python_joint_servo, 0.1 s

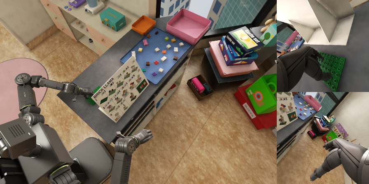R joints 143 61 -124 110 -89 69 -134, 513 -280 256, 0 0 -100, 100 0 0, 81, tips 13 -10 103, 18 89 104, 3 90 105, -11 90 102, -24 88 86. L joints 106 82 -118 133 62 -48 38, 428 255 39, -1 0 -100, -92 40 0, 29, tips 13 -10 105, 13 -68 105, 5 -37 63, -8 -34 56, -18 -33 50. Torso joints 586. Base. Camera 433 -430 1157, 25 38 -89, 77 -64 -6
right.servo_j([2.491, 1.073, -2.156, 1.917, -1.561, 1.206, -2.338])
right.gripper.move(0.081)
right.move_thumb(0.013, -0.010, 0.103)
right.move_index(0.018, 0.089, 0.104)
right.move_middle(0.003, 0.090, 0.105)
right.move_ring(-0.011, 0.090, 0.102)
right.move_little(-0.024, 0.088, 0.086)
left.servo_j([1.853, 1.423, -2.062, 2.316, 1.076, -0.837, 0.659])
left.gripper.move(0.029)
left.move_thumb(0.013, -0.010, 0.105)
left.move_index(0.013, -0.068, 0.105)
left.move_middle(0.005, -0.037, 0.063)
left.move_ring(-0.008, -0.034, 0.056)
left.move_little(-0.018, -0.033, 0.050)
torso.move(0.586)
base.move(0.000, 0.000, 0.000)

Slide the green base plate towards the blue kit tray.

left.servo_j([1.804, 1.409, -2.080, 2.305, 1.002, -0.795, 0.700])
